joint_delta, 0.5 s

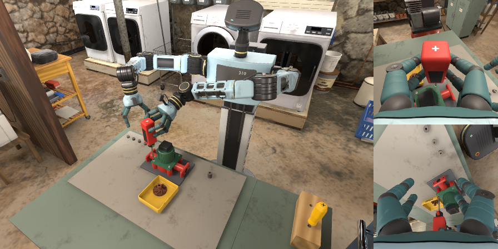R joints 97 74 -85 100 -81 90 66, 483 -348 190, 13 17 -98, -78 63 1, 80, tips 19 -48 131, 19 48 131, -19 48 131, -19 -48 132. L joints 105 -10 -103 79 -138 59 -2, 566 -214 243, 82 -36 -45, -40 -91 -1, 35, tips 20 25 130, 19 -26 131, -19 -25 131, -19 26 131. Torso joints 725. Base. Camera 1096 223 766, -71 -36 -60, -44 90 -2

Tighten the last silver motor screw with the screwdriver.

R500500500502500499502500t500500500i500500500m500501500r500500500 L517590513555516441448485t500468486i499545473m499545474r499455473 B500500500
